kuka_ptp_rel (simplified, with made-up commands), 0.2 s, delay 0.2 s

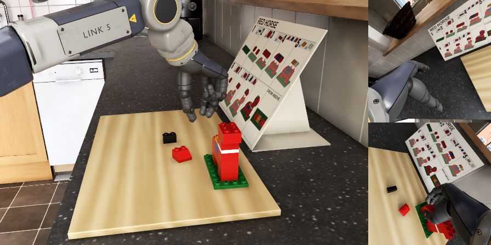R joints 67 68 -76 86 72 -65 -8, 554 -325 1023, 0 -1 -100, 93 37 0, 22, tips 15 29 124, 24 67 125, 6 66 125, -10 40 66, -21 39 59. L joints 37 92 -60 96 64 -98 51, 536 147 1218, 0 0 -100, -100 0 0, 96, tips 15 12 123, 21 -106 124, 4 -106 125, -13 -107 122, -28 -104 102. Torso joints 659. Base. Camera 286 -906 1253, 35 86 -36, 92 -39 -3

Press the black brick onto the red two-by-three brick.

R: PTP_REL {A1 -5.49, A2 -1.09, A3 0.08, A4 -4.46, A5 6.65, A6 -3.51, A7 -16.20}
R: GRIP(25.9)
L: PTP_REL {A1 -0.02, A2 0.07, A3 0.05, A4 -0.04, A5 0.05, A6 -0.05, A7 -0.01}
